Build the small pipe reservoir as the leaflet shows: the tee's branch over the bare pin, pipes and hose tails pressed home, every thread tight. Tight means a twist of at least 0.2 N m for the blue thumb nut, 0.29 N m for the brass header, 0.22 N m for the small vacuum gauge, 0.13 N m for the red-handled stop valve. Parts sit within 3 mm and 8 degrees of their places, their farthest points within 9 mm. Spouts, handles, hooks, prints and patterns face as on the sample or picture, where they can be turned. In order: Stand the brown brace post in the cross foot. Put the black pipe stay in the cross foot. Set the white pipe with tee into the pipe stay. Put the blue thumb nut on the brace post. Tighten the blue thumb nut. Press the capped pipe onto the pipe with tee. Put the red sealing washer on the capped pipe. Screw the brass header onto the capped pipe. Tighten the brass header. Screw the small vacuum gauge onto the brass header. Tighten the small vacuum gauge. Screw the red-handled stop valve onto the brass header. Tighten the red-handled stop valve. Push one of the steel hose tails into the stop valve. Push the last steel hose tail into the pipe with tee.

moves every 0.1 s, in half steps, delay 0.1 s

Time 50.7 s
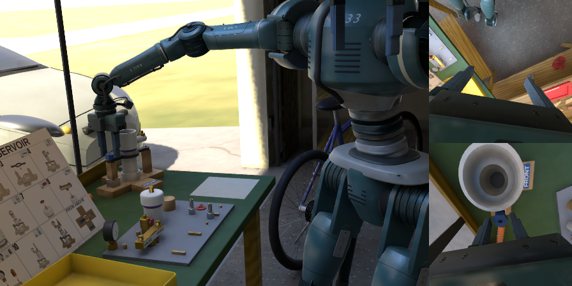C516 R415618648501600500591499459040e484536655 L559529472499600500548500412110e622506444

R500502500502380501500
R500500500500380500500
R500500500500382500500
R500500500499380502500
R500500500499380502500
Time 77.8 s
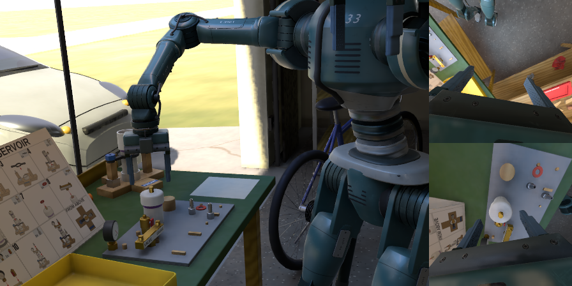C516 R452619582500600500600500509080e478529643 L559529472499600500548500412110e622506444

R500556500
R500546500500500500500
R500532500
R500516500
hold
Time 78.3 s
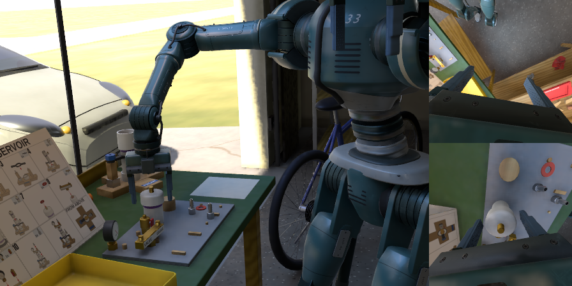C516 R452632582500600501600500508080e477535639 L559529472499600500548500412110e622506444

hold
R500498500500500500460
R500498500500500500460
R500500500500500500460
R500500500500500500460
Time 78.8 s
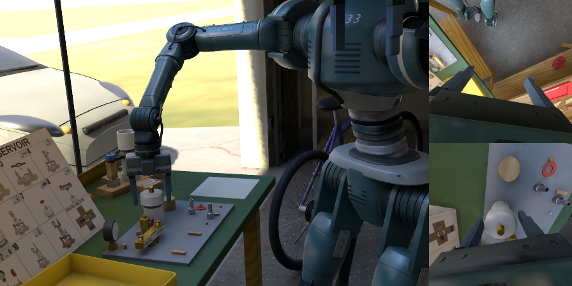C516 R452632582500600500600500508070e477535639 L559529472499600500548500412110e622506444

R500500500500500500460
R500500500500500500490
R500500500500500500490
R500500500500500500490
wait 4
R500480500
R500456500
R498430503
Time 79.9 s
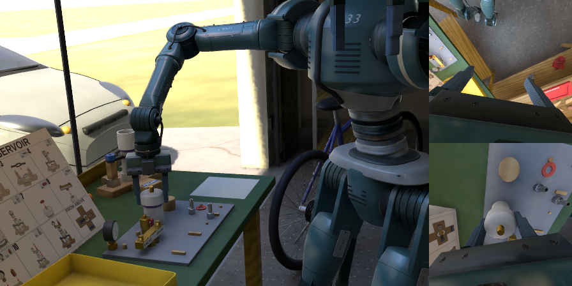C516 R453631582500600501600500508059e477534639 L559529472499600500548500412110e622506444

R498420511
R490426531e517464537
R481438556501498498500
R472448582
R467452600500498500500
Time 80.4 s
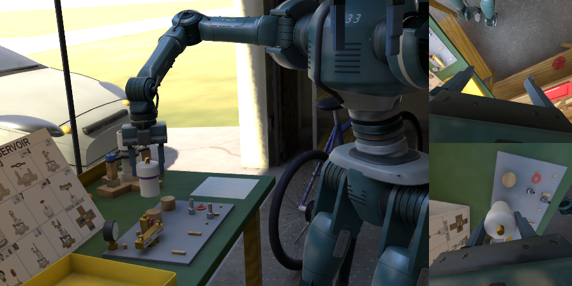C516 R450613588500600500600500509059e481526649 L559529472499600500548500412110e622506444

R464452608
R463452609502498501500
R463452609502498501500
R463452609502498501500
R464452608
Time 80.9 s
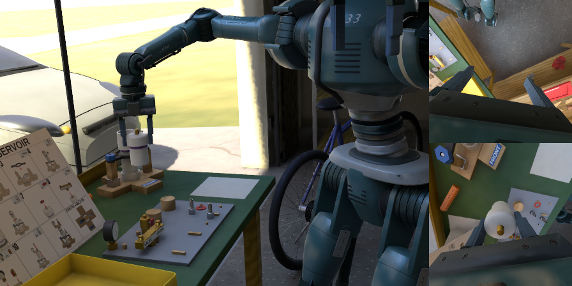C516 R441600616500600500599500511059e493527667 L559529472499600500548500412110e622506444

R463452609502498501500
R464454608
R464454608500498500500
R465456603501498498500
R470460592e499490497
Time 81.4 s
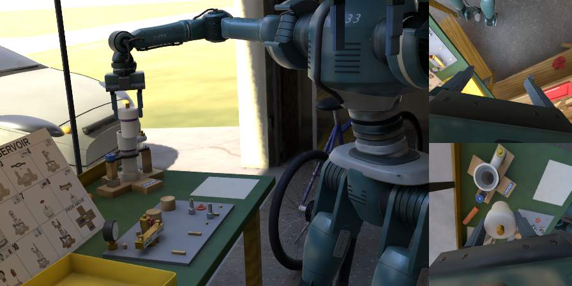C516 R432587645501600500599499512059e501529674 L559529472499600500548500412110e622506444

R476478570502498501500e498486496
R483498549e495496497
R488516526e493504496
R495524511e495502497
R499516502
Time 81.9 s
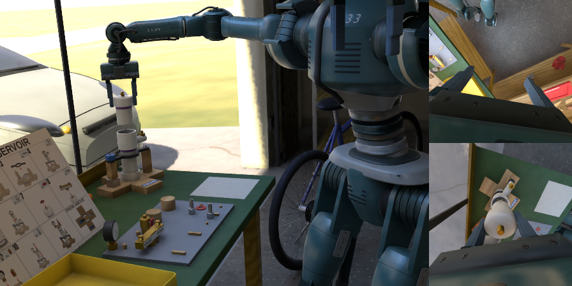C516 R427584662501600500599499513059e500527674 L559529472499600500548500412110e622506444

hold
hold
hold
hold
R500508500
R502516501502502501500
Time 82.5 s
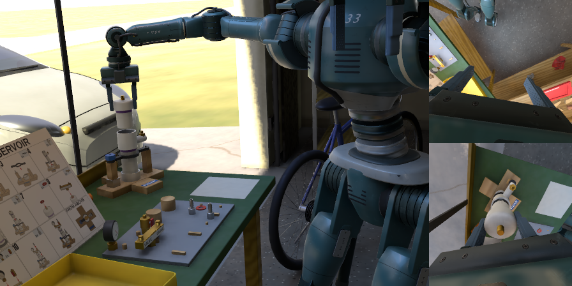C516 R426586662501600500599499513059e500527674 L559529472499600500548500412110e622506444

R502520501
R500520500
R501518498
R501512498
R500508500
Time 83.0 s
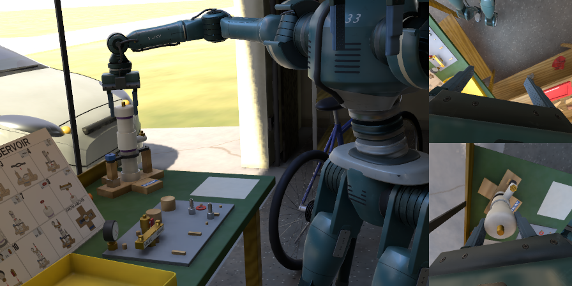C516 R427591662501600501599499513059e500528674 L559529472499600500548500412110e622506444

hold
hold
hold
R500508500
R500516500
R500520500
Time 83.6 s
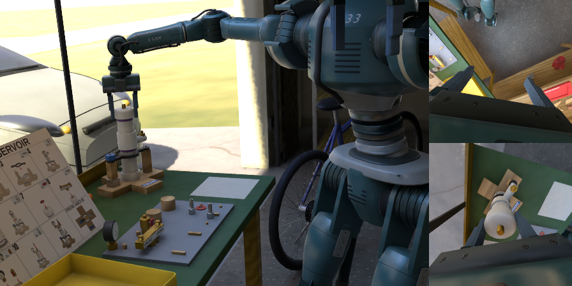C516 R427593663501600501599499513059e500529674 L559529472499600500548500412110e622506444

R500518500
R500520500
R500528500
R500534500
R500538500
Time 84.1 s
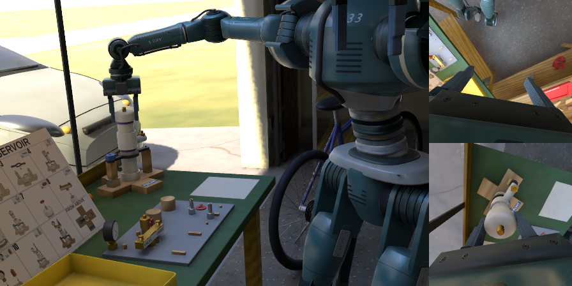C516 R427595662500600501599500512059e499529673 L560529471499600500548501412110e622506444

R501538498
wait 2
R501542498
R501546498
R501552498
R501556498
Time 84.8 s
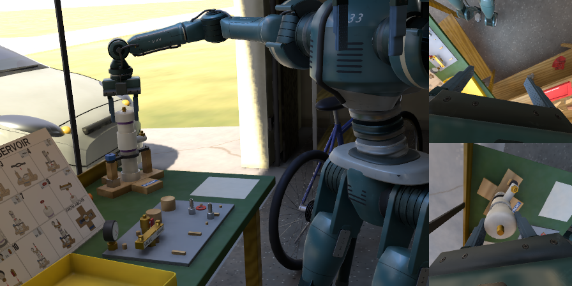C516 R427595663500600501599500512059e499529673 L560529471499600500548501412110e622506444

R492508502
hold
hold
L500500500
hold
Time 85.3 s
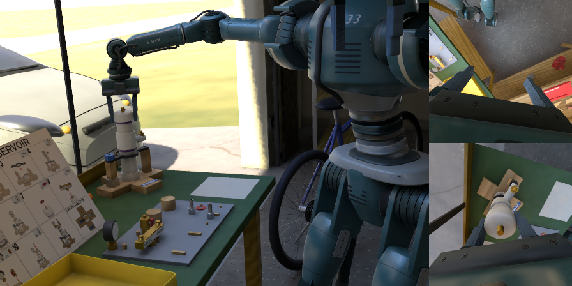C516 R426595663500600501599499512059e499529673 L559529472499600500548500412110e622506444

hold
hold
R498508499501500498500
R499510497
hold
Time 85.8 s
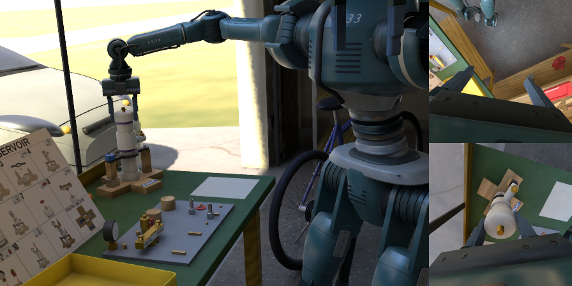C516 R426595663500600501599500512059e499529673 L559529472499600500548500412110e622506444

hold
R498508499
R498506499
R498504499
hold
L498500499
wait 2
R498500499
R497498501
hold
R498498499
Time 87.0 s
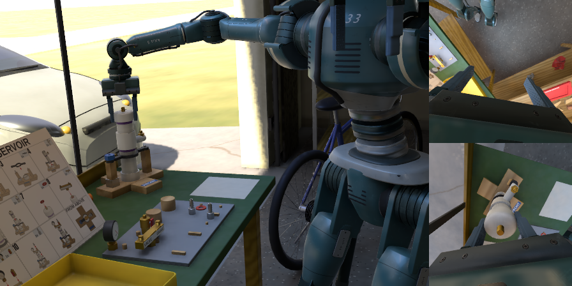C516 R426595663501600501599499512059e499529673 L559529472499600500548500412110e622506444

hold
hold
R498498499501500498514
hold
hold
R502500501500500500500
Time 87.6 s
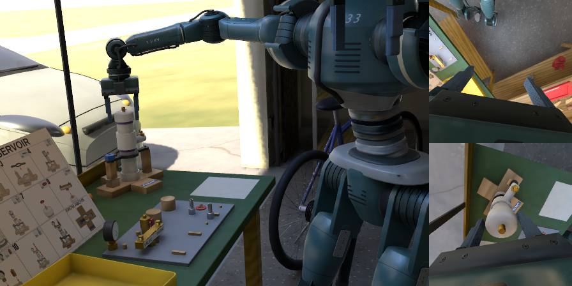C516 R426595662501600501599499512073e499529672 L559529472499600500548500412110e622506444

R501490503
R499468502
R500444500
R501426498
R508434491500492500500
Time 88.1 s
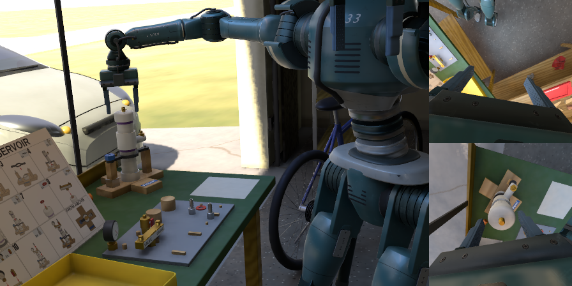C516 R426586663501600501599499512073e499528673 L559529472499600500548500412110e622506444

R517462480500478500500
R531500466500460500494
R548534447500440500500
R561556434500428500491
R567564429500422500500
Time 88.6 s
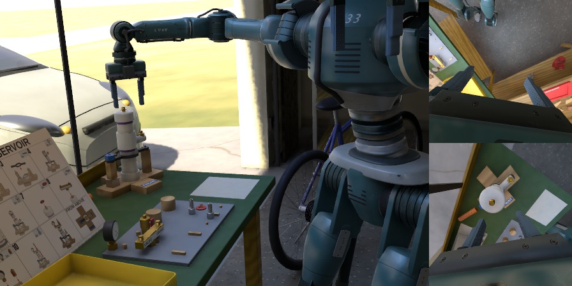C516 R434584654500600501589499546063e503529677 L559529472499600500548500412110e622506444

R567566429500422500496
R565566428498422499500
R566566426498420499497
R565566428500422500500
R565564428500422500500
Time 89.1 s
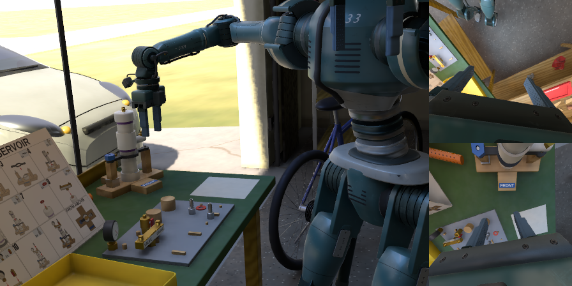C516 R451601635500600501536499593056e509533680 L559529472499600500548500412110e622506444

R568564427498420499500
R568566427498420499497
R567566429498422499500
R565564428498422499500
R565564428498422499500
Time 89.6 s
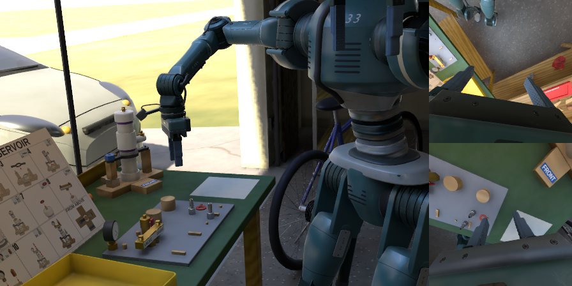C516 R469619616500600501464499593053e503534676 L559529472499600500548500412110e622506444

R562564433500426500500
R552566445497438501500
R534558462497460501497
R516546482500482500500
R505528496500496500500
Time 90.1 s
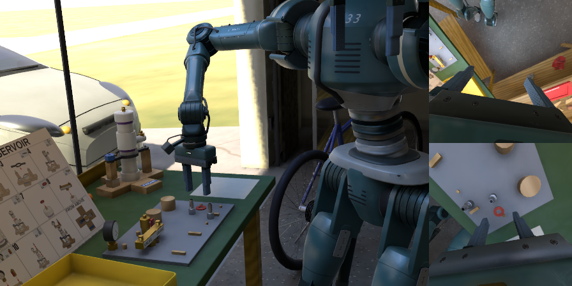C516 R481635601500600500421500562050e490538664 L559529472499600500548500412110e622506444

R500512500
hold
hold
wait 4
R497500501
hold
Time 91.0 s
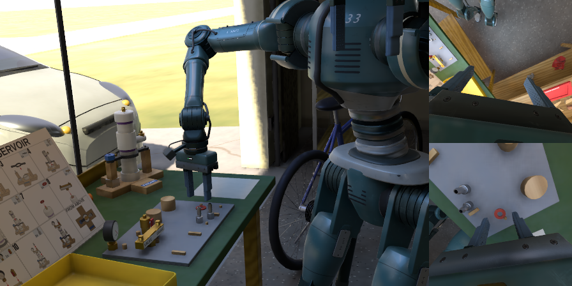C516 R482638601500600500421500561050e489539662 L559529472499600500548500412110e622506444

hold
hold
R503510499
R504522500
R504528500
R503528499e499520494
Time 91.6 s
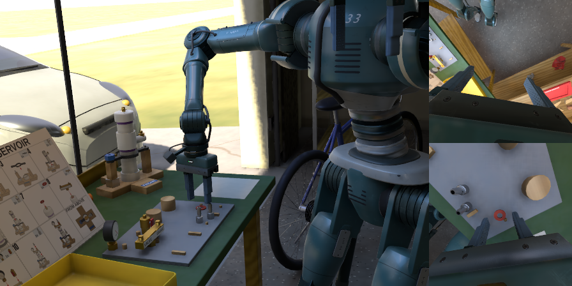C516 R482641601500600500421500561050e488540661 L559529472499600500548500412110e622506444

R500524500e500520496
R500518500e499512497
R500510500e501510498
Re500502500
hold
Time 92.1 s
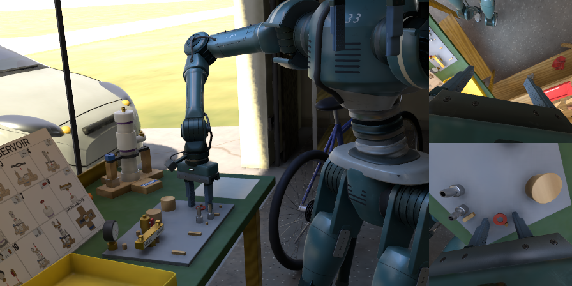C516 R482645601500600500421500561050e488544660 L559529472499600500548500412110e622506444

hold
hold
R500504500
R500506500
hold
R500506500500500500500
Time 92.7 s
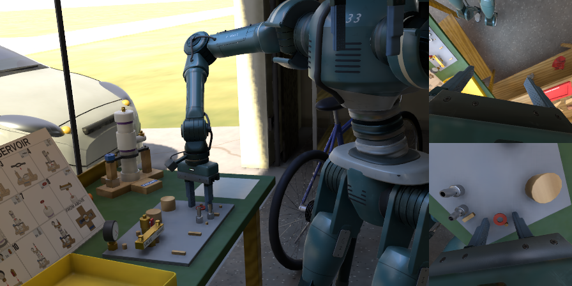C516 R482645601500600501421500561050e488544659 L559529472499600500548500412110e622506444

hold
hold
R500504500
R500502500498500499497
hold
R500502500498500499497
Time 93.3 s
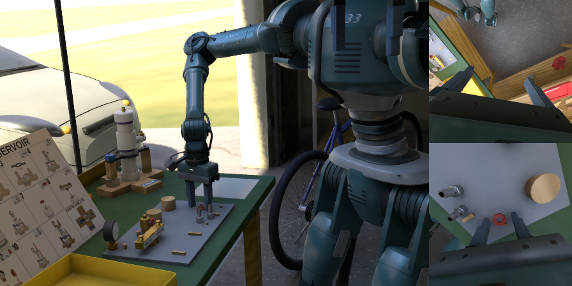C516 R482645601500600501421499561047e488544659 L559529472499600500548500412110e622506444

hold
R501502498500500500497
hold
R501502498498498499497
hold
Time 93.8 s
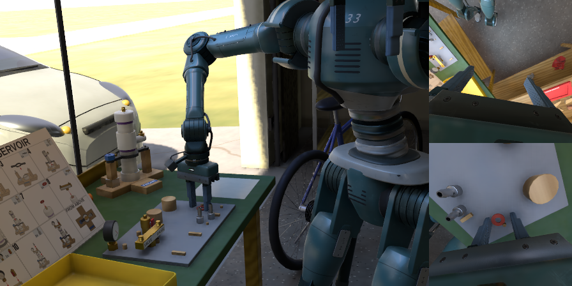C516 R482645601499600501421499561039e488544659 L559529472499600500548500412110e622506444

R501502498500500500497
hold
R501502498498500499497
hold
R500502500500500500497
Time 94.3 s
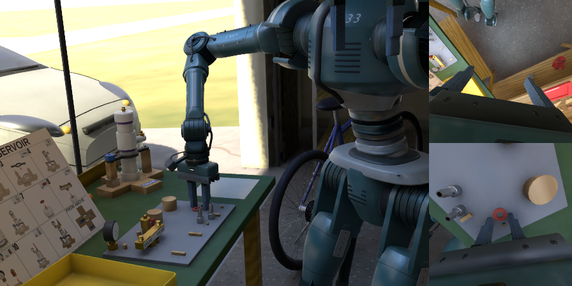C516 R482645601500600501421499561033e488544659 L559529472499600500548500412110e622506444

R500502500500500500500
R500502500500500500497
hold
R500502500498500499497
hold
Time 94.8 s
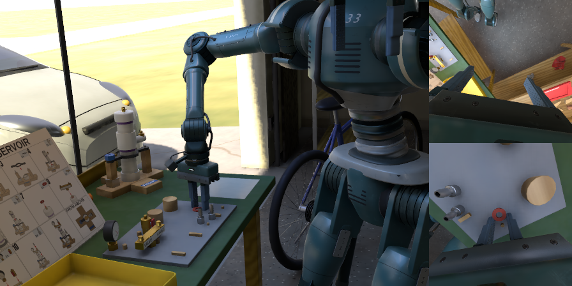C516 R482645601499600501421499561027e488544659 L559529472499600500548500412110e622506444

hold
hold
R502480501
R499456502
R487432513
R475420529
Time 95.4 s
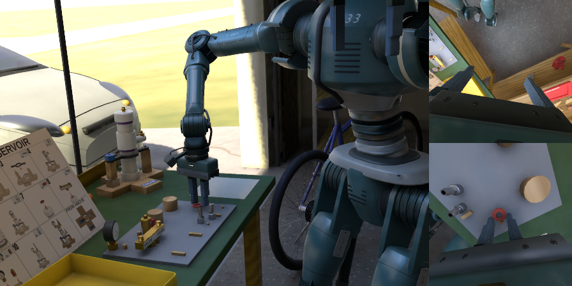C516 R482641602500600500421500561026e489542662 L559529472499600500548500412110e622506444

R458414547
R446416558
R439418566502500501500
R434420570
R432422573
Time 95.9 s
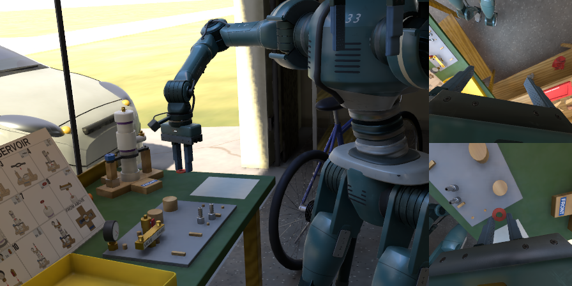C516 R470619614500600500421500561026e502535675 L559529472499600500548500412110e622506444

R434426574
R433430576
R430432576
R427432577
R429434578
